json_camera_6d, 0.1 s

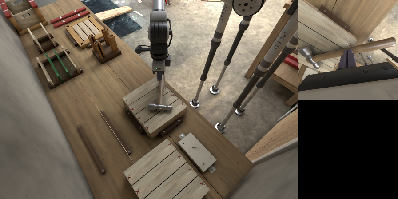R 47 -106 752, 7 54 84, 9 -84 53, 2. Base. Camera 686, -7 -54 -84
{"arm": {"position": [0.047, -0.106, 0.752], "rotation": [-0.994, -0.042, 0.105, 0.092, -0.840, 0.535], "gripper": 0.002}, "base": [0.000, 0.000, 0.000]}

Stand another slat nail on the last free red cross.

{"arm": {"position": [0.049, -0.110, 0.757], "rotation": [-0.994, -0.048, 0.096, 0.091, -0.847, 0.523], "gripper": 0.000}, "base": [0.000, 0.000, 0.000]}
